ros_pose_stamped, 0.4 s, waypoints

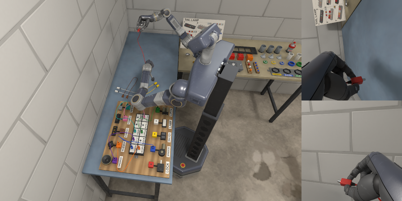R 596 -150 499, 11 78 -62, 85 24 46, 3, tips 15 33 124, 16 57 125, 7 45 63, -10 43 56, -22 42 51. L 552 -158 134, 72 -21 -67, 28 96 0, 2, tips 15 -35 124, 16 -58 125, 6 -45 63, -10 -41 57, -22 -41 51. Base. Camera -137 907 1289, 32 -53 -79, -86 -51 0
right_pose: {position: {x: 0.5958, y: -0.1504, z: 0.4994}, orientation: {x: -0.466, y: -0.768, z: -0.404, w: 0.171}}
right_gripper: {position: 0.0026}
right_thumb: {thumb_x: 0.0148, thumb_y: 0.0334, thumb_z: 0.1239}
right_index: {index_x: 0.0159, index_y: 0.0571, index_z: 0.1254}
right_middle: {middle_x: 0.0067, middle_y: 0.0449, middle_z: 0.0627}
right_ring: {ring_x: -0.0104, ring_y: 0.0432, ring_z: 0.0560}
right_little: {little_x: -0.0219, little_y: 0.0415, little_z: 0.0510}
left_pose: {position: {x: 0.5516, y: -0.1576, z: 0.1338}, orientation: {x: 0.127, y: 0.904, z: -0.058, w: 0.404}}
left_gripper: {position: 0.0017}
left_thumb: {thumb_x: 0.0151, thumb_y: -0.0347, thumb_z: 0.1243}
left_index: {index_x: 0.0164, index_y: -0.0584, index_z: 0.1252}
left_middle: {middle_x: 0.0061, middle_y: -0.0446, middle_z: 0.0635}
left_ring: {ring_x: -0.0096, ring_y: -0.0407, ring_z: 0.0568}
left_little: {little_x: -0.0216, little_y: -0.0414, little_z: 0.0511}
base: {forward: 0.0000, left: 0.0000, turn_left: 0.000}

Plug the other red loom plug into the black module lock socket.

right_pose: {position: {x: 0.5755, y: -0.1483, z: 0.4287}, orientation: {x: -0.441, y: -0.853, z: -0.279, w: -0.017}}
right_gripper: {position: 0.0000}
right_thumb: {thumb_x: 0.0178, thumb_y: 0.0465, thumb_z: 0.1199}
right_index: {index_x: 0.0179, index_y: 0.0450, index_z: 0.1214}
right_middle: {middle_x: 0.0067, middle_y: 0.0449, middle_z: 0.0626}
right_ring: {ring_x: -0.0108, ring_y: 0.0427, ring_z: 0.0556}
right_little: {little_x: -0.0215, little_y: 0.0415, little_z: 0.0510}
left_pose: {position: {x: 0.4719, y: -0.1143, z: 0.2019}, orientation: {x: 0.138, y: 0.904, z: -0.059, w: 0.401}}
left_gripper: {position: 0.0000}
left_thumb: {thumb_x: 0.0161, thumb_y: -0.0483, thumb_z: 0.1196}
left_index: {index_x: 0.0178, index_y: -0.0461, index_z: 0.1206}
left_middle: {middle_x: 0.0061, middle_y: -0.0454, middle_z: 0.0628}
left_ring: {ring_x: -0.0101, ring_y: -0.0432, ring_z: 0.0555}
left_little: {little_x: -0.0213, little_y: -0.0413, little_z: 0.0510}
base: {forward: -0.0001, left: 0.0001, turn_left: 0.000}
